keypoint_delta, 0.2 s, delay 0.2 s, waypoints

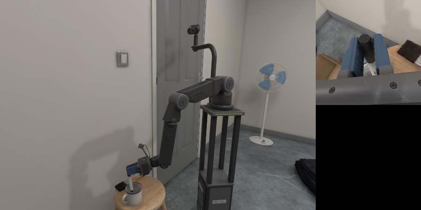R -148 530 790, -95 29 -10, -6 15 99, 19. Camera 1148, 0 22 97, 100 0 0

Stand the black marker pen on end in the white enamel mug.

R499543505500508518502502480
